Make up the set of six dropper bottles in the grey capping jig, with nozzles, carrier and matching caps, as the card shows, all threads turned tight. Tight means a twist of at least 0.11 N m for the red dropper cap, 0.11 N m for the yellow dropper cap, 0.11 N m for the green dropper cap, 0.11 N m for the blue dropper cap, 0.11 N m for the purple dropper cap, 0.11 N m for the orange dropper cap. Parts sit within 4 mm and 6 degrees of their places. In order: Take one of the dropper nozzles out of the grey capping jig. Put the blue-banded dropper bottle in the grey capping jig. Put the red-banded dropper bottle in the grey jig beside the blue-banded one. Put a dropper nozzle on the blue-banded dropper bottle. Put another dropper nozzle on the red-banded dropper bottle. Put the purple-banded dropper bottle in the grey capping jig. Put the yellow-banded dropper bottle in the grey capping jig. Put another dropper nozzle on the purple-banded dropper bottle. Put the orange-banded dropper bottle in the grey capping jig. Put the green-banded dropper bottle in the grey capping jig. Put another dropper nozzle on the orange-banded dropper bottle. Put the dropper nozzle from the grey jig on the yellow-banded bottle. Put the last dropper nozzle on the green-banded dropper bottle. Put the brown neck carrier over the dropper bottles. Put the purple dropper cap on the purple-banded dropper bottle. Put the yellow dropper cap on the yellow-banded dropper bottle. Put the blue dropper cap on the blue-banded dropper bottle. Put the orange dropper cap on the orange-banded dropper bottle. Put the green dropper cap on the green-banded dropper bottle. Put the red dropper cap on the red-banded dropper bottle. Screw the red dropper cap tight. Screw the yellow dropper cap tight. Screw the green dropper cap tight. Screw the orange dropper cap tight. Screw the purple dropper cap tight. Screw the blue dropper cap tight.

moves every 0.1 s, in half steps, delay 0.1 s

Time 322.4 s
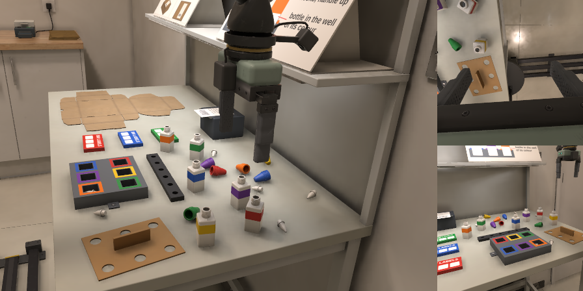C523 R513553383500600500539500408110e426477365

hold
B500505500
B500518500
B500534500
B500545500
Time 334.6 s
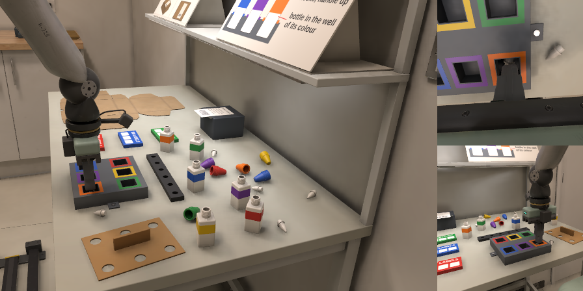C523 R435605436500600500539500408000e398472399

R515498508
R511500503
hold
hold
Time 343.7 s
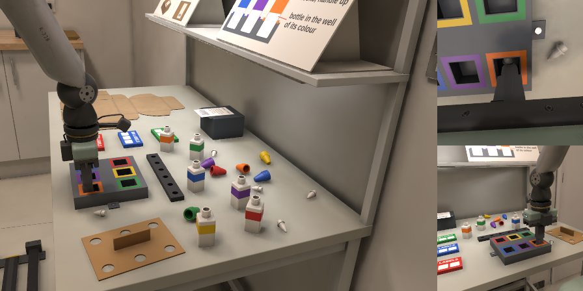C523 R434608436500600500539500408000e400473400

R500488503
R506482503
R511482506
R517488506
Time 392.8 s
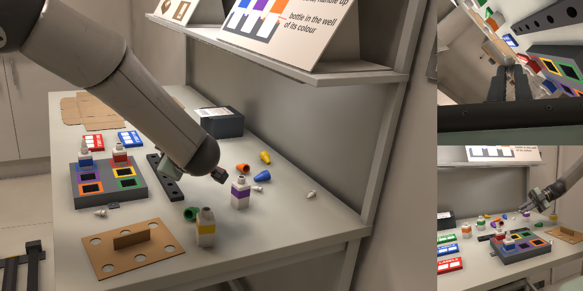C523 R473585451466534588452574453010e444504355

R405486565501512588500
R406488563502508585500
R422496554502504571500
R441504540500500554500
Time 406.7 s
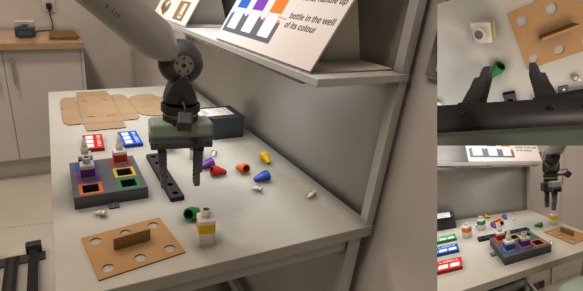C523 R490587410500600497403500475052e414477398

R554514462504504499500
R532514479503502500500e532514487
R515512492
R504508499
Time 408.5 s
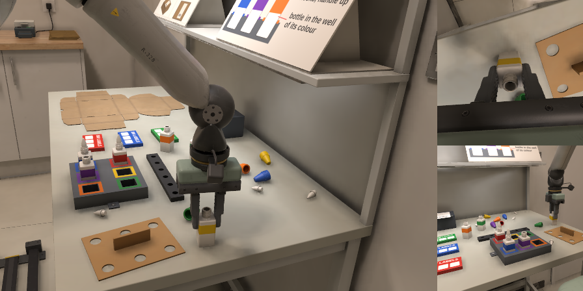C523 R500603402499600500402500478031e431487397

R500500500500500500490
hold
hold
hold
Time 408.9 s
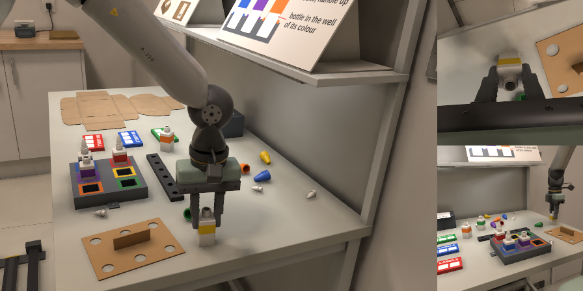C523 R500603402500600500402500478031e431486397

hold
hold
R499492501
R497482503
R488468511
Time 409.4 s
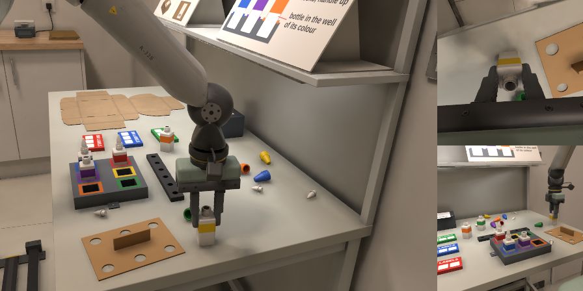C523 R500602403500600500402500478031e431486397

R476456524500498500500
R458454546500496500500
R443460562499494501500
R431474576500492503500
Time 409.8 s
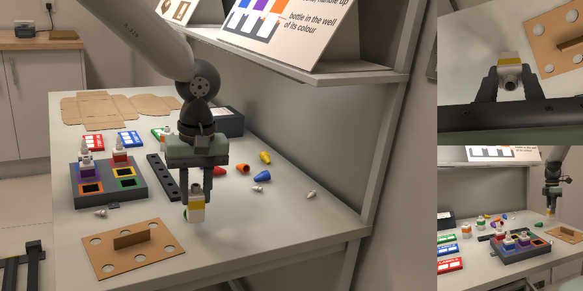C523 R493593410501600500403501476031e423481398

R422488584501492501500
R419496587500492500500
R418498588500492500500
R419500590501492501500
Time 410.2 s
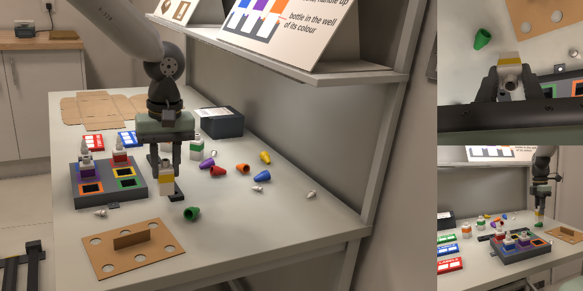C523 R478590426500600500404500471031e411476401

R418500588501492501500
R419500587500492500500
R425502581500492500500
R437508568501494501500
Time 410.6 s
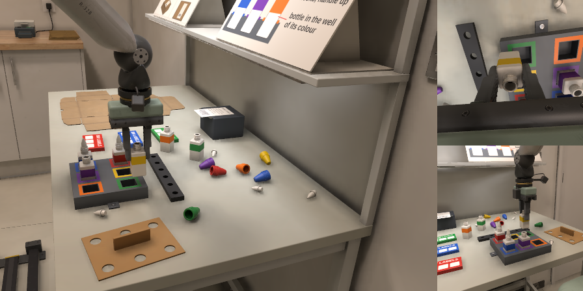C523 R460590446500600500406500465031e403474405

R454512550501496501500
R473512530
R488510514500498500500
R496506504
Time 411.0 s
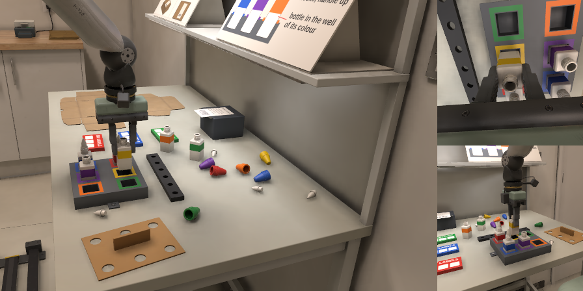C523 R449593458500600500408500462031e401475409

hold
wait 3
R501502499
R500508500
R500512500501500501500
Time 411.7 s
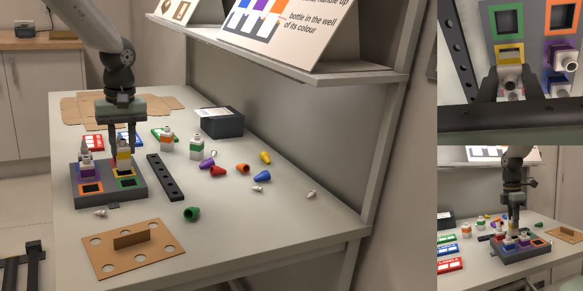C523 R449593458500600500408500461031e401475409

R501510501
R501510501
R500510500
R499512499
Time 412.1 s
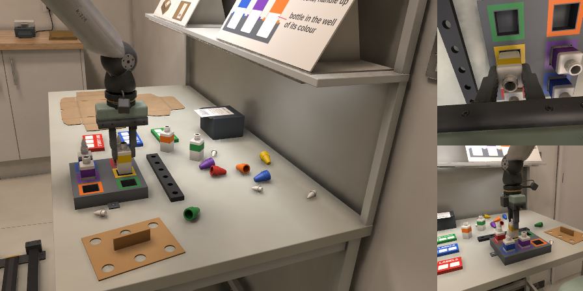C523 R449596458499600501408500461031e403476410

R500512500
R500512500
R500510500
R500510500
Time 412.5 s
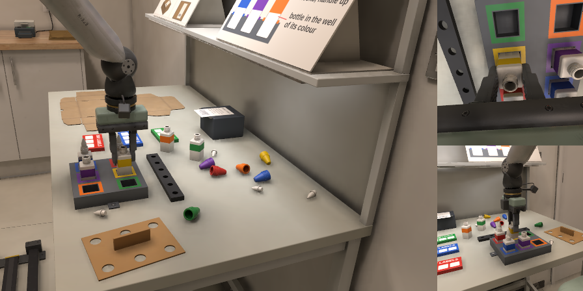C523 R449598458499600501408500461031e404476411

R500510500
R500510500
R500512500
hold
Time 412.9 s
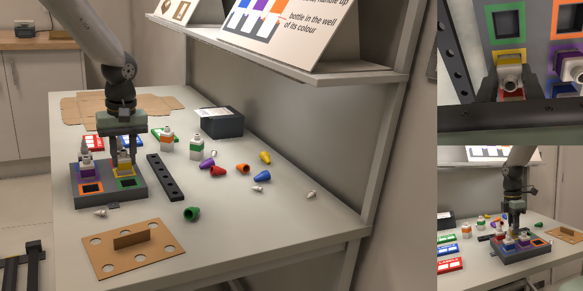C523 R449600458499600501408500461031e405477413

R500502500
hold
hold
R500500500500500500512
hold
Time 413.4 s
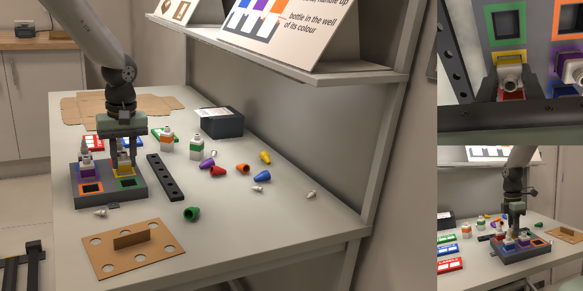C523 R449602458499600501408500461031e406477413

hold
hold
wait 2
R500490500
R503478497499500499500
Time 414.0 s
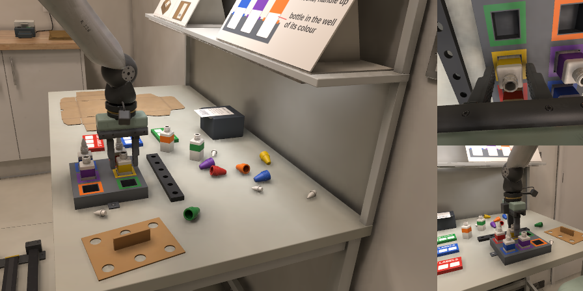C523 R449602458499600501408500461043e406477413

R516468485496494496500
R532464473490488492500
R561470463484482485500
R588482463478476479489e517508504
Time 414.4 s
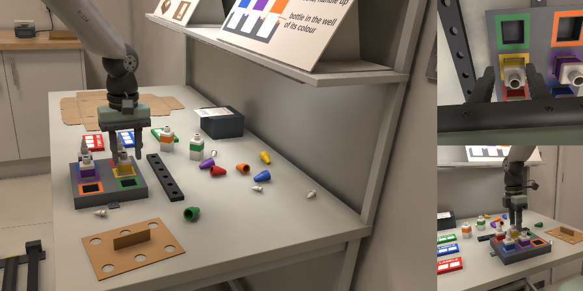C523 R452595455503600497410501457043e403476410

R610494476478476479500
R624502490480478481500
R629508502478480482500
R630510509480484483500
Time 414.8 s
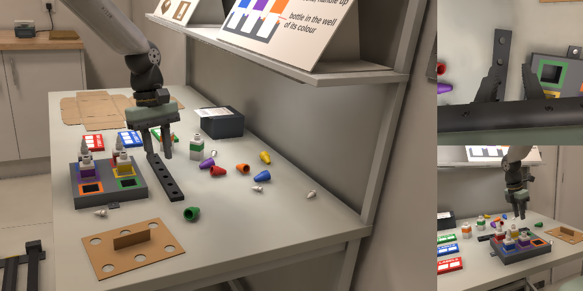C523 R476593450519597484419506441032e410480414

R630512512481486485500
R630512512480486483500
R630512512480484483500
R624514512479486486500
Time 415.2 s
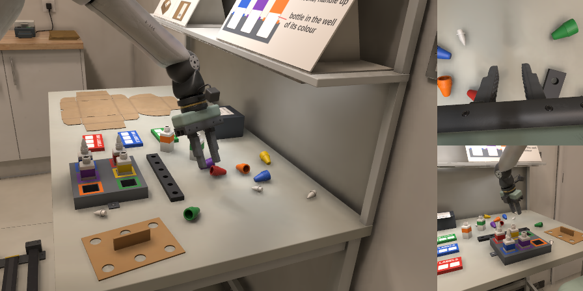C523 R505595452532590472427505431032e424492426

R607518508482490486500
R586522506485492489500
R554520505490494492500
R525518501496496496500
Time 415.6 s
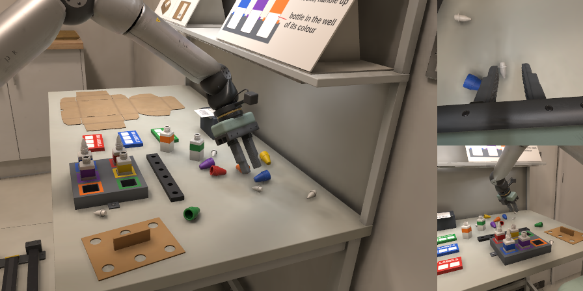C523 R528599454542583463434500425032e435507434

R508510500
hold
hold
hold
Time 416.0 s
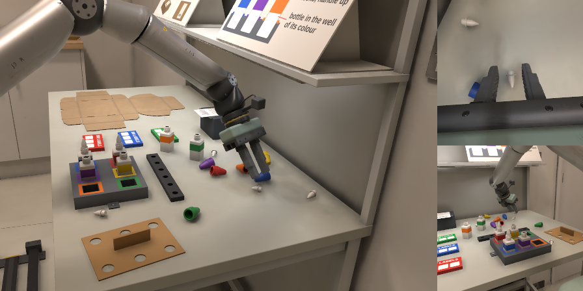C523 R532601453545581462435500424032e437510436

hold
R499502501508498503500
R494504500517496509500
R492508497527494518500
R490510501537492523493
